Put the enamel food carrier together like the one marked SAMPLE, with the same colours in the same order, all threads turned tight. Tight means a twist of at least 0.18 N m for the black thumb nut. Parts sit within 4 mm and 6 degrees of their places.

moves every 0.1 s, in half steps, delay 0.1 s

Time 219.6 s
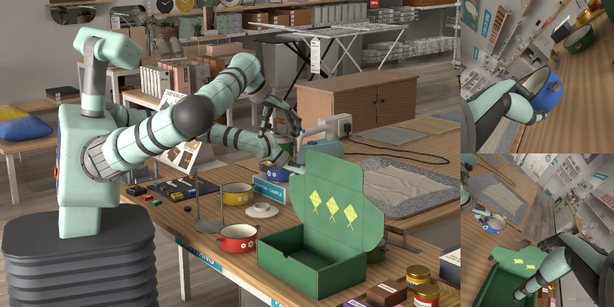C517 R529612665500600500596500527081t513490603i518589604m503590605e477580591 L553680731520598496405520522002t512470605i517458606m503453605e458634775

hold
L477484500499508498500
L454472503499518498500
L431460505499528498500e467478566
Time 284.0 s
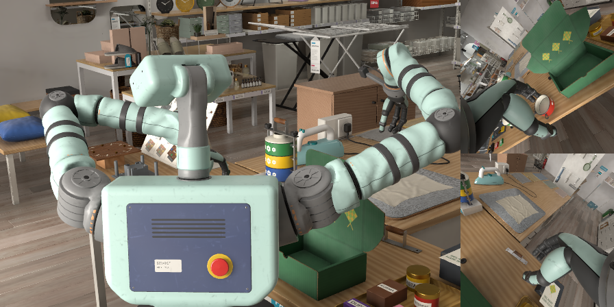C517 R598607651469595504572521566034t512516604i518563606m503563605e605585564 L485636634498600503431501428061t513497605i518424605m503424605e395582622

R500514506
R508540517
R518566525
R524584535
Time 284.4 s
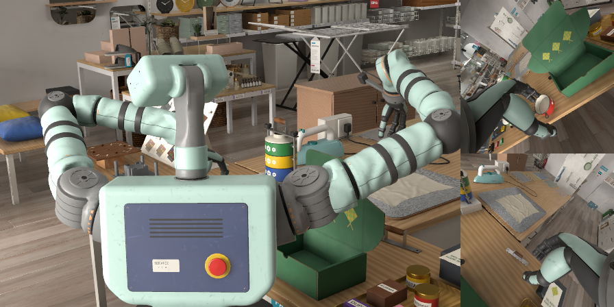C517 R598614654469595504572521566034t512516604i518563606m503563605e605586565 L485636634498600503431501428061t513497605i518424605m503424605e395581622

R523594541
R522598543
R522598545
R522598545
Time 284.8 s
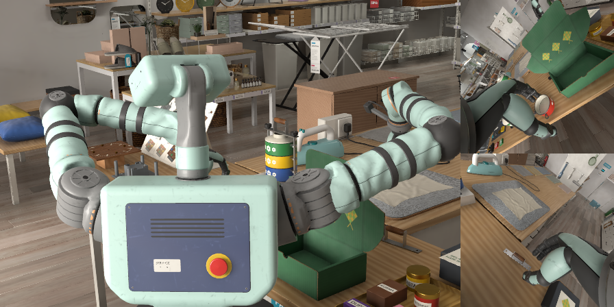C517 R604636664469595503572521566034t512516604i518563606m503563605e606591570 L485636634498600503431501428061t513497605i518424605m503424605e396581622

R522600543
R524600543
R522600543
R521600540
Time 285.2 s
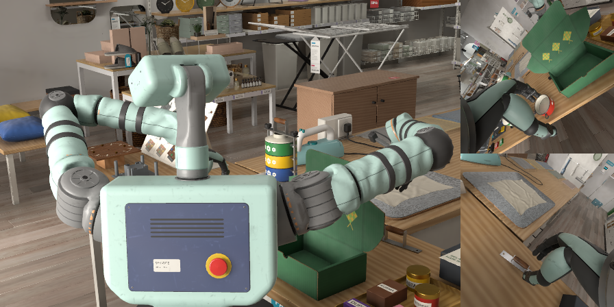C517 R610658674468595503572522566034t512516604i518563606m503563605e604600581 L485636634498600503431501428061t513497605i518424605m503424605e396581622

R515598531
R510590519
R504568507e484538529
R500542502
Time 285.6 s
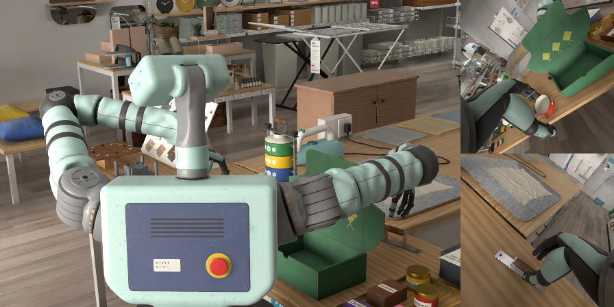C517 R613680680468595503572522566034t512516604i518563606m503563605e600612591 L485636634498600503431501428061t513497605i518424605m503424605e396581622

R496518499
hold
hold
hold
hold
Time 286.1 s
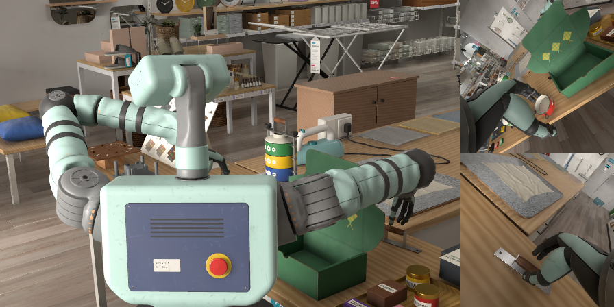C517 R613684681469595504572521566034t512516604i518563606m503563605e599615592 L485636634498600503431501428061t513497605i518424605m503424605e395581622

R499508498
R499522498
R499526498
R497522497500502500500
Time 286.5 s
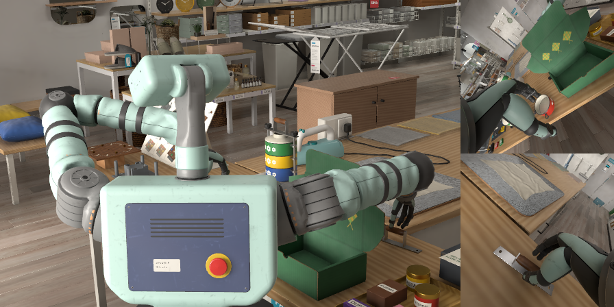C517 R614688681469595504572521566034t512516604i518563606m503563605e599617593 L485636634498600503431501428061t513497605i518424605m503424605e396581622

R499510498
hold
hold
Rt500503500i500496500m500497500
R497496497t500505500i500494500m500495500
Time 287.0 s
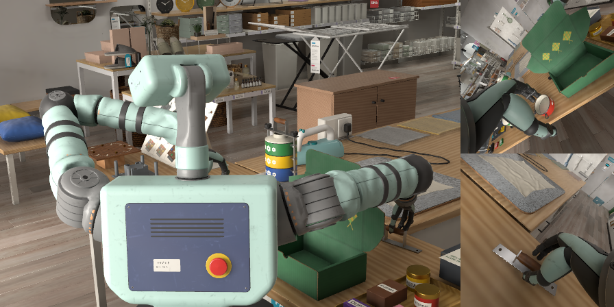C517 R614691681469595504573521566034t512516604i518563606m503563605e598619594 L485636634498600503431501428061t513497605i518424605m503424605e396581622

Rt500505500i500494500
Rt500505500i500494500m500495500
Rt500504500i500494500m500495500
Rt500504500i500494500m500495500
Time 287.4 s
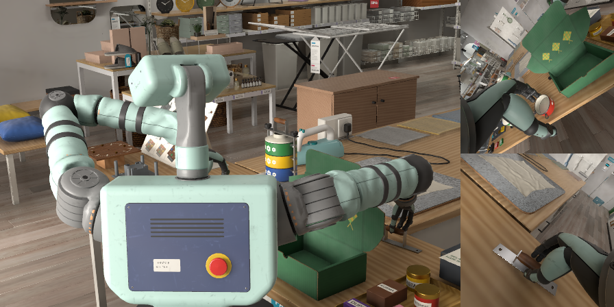C517 R614691681469595504573521566023t513521604i518556606m504558605e598619594 L485636634498600503431501428061t513497605i518424605m503424605e396581622

Rt500504500i500494500m500495500
Rt500504500i500494500m500495500
Rt500499500i500499499m500495500
Rt500502500i500496499m500499500
